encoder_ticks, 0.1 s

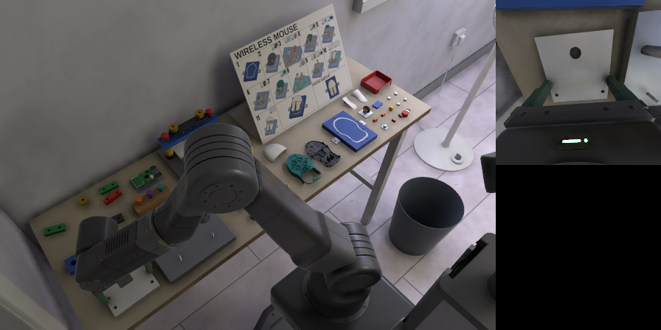R joints -59 42 85 0 53 59, 376 404 21, 0 0 -100, 2 -100 0, 110. Torso joints 365. Base. Camera -125 396 945, 51 -38 -77, -62 -79 -2
1372,2522,3015,2045,2655,2716,110,365,0,0,2048

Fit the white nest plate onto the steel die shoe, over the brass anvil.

1372,2522,3015,2045,2655,2716,95,365,0,0,2048
